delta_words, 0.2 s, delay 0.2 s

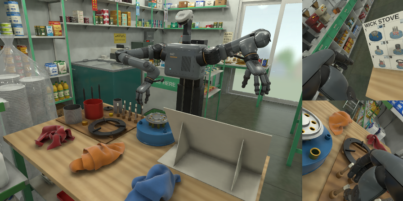R -43 443 1223, 0 100 0, -72 0 -69, 24, tips 17 27 123, 25 67 124, 6 67 125, -13 41 66. L 489 247 901, 0 100 0, -18 0 98, 96, tips 17 13 122, 29 -106 123, 6 -107 125, -18 -107 121. Camera 579, 1 33 94, 100 -2 0

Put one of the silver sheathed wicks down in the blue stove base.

R left 3 down 5 tipaway 0 close 7t500504500i500496500m500496500r500500500 L right 0 tipaway 0
